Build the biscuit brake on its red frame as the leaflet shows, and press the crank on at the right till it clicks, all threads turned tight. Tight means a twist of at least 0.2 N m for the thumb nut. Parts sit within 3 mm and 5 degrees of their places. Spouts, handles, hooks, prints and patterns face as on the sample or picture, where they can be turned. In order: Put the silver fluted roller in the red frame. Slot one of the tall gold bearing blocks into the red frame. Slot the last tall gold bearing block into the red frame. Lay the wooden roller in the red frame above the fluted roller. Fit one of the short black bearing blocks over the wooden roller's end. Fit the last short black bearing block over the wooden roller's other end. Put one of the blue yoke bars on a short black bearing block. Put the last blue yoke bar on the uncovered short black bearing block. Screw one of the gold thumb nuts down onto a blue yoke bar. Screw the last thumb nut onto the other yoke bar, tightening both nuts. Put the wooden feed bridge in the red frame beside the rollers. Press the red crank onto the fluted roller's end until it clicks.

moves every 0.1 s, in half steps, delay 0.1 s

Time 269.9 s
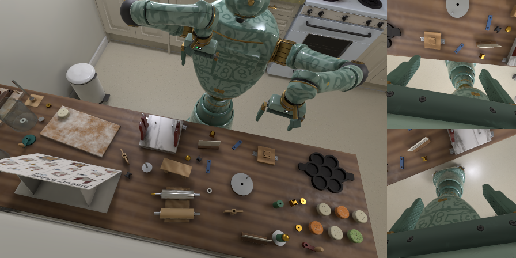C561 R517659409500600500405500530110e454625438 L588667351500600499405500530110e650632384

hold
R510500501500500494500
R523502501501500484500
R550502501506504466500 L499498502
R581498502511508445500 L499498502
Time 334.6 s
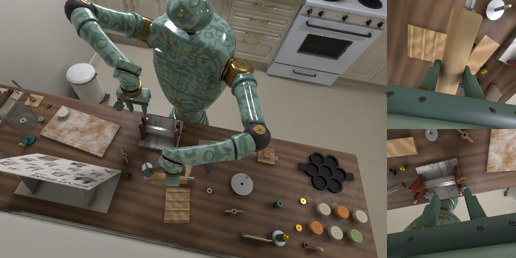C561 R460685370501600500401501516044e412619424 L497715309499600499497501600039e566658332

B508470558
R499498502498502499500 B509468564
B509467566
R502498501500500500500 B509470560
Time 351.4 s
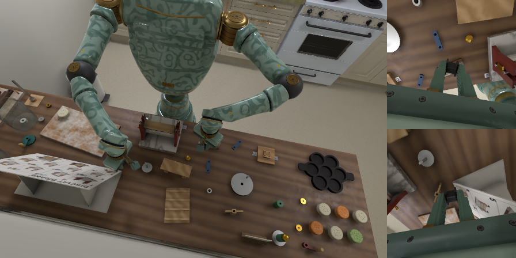C561 R447711323494600502460499408021e412651384 L529712345501600499421501561021e594639373

R498488533500516500500 L488484517500494500500
R495480559498530499500 L474472530500488500500
R494472582499544498500 L461466538500482500500
R496468595501556498500 L450466541502480501500
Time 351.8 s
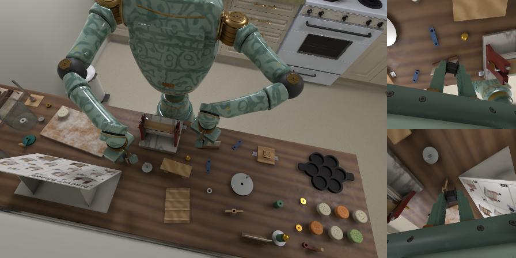C561 R446707335495600502441498419021e400649387 L524707351500600498416501554021e592636371

R499470600501564498500 L445470542502478501500
R504474604502568499500 L442476541502476501500
R510478603503572497500 L441482543502476501500
R519486602502572499500 L442490547502476501500
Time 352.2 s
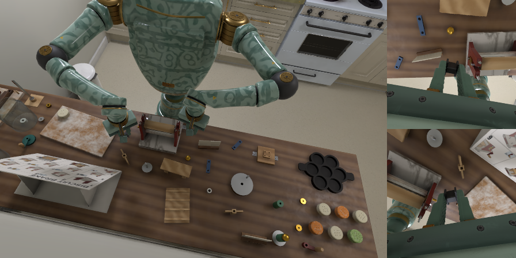C561 R446701357498600504409499458021e387641393 L511701360500600499407501538021e581631366

R528498600502570499500 L443500550502478501500
R540514589504566499500 L450514548500478500500
R546526575504560499500 L459524544500480500500
R539526551502542501500 L476524530501486502500
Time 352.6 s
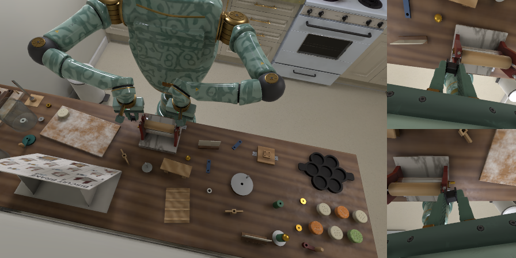C561 R454704376500600506400500506021e385638394 L500704370501600500402501522021e569630361

R528520531500524500500 L490520518501490502500
R514510515501512498500 L498512508
hold
hold
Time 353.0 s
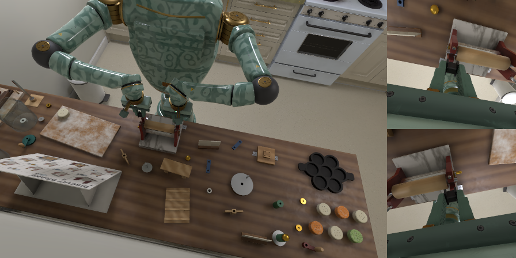C561 R457707380501600507402500517021e387639393 L498707372500600500402500518021e567632361

hold
hold
hold
L502500501
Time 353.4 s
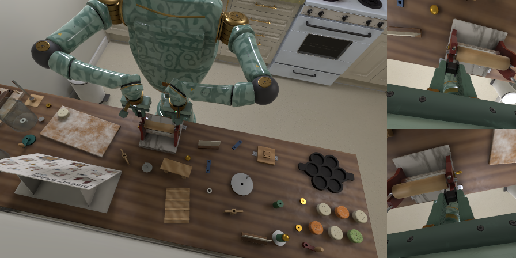C561 R457707380502600507402500517021e387639393 L498707372500600500402500518021e567632361

hold
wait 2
L500508500498500499500
L498520499
L498528501498498499500
